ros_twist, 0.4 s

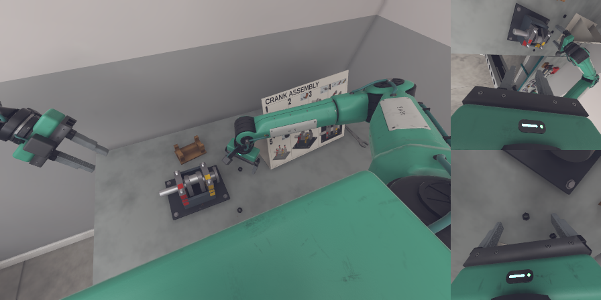R 460 -232 42, 1 0 -100, 79 61 1, 106. L 461 170 314, -27 -56 -78, 23 -82 52, 44. Base. Head -22 54. Camera 123 -27 683, 54 -22 -81, -37 -93 0

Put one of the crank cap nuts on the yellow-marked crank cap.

right_twist: {linear: {x: 0.001, y: 0.002, z: -0.001}, angular: {x: 0.00, y: 0.00, z: 0.00}}
right_gripper: {position: 0.066}
left_twist: {linear: {x: 0.000, y: 0.000, z: 0.000}, angular: {x: 0.00, y: 0.00, z: 0.00}}
left_gripper: {position: 0.044}
cmd_vel: {linear: {x: 0.000, y: 0.000}, angular: {z: 0.000}}
head: {pan: 0.00, tilt: 0.00}
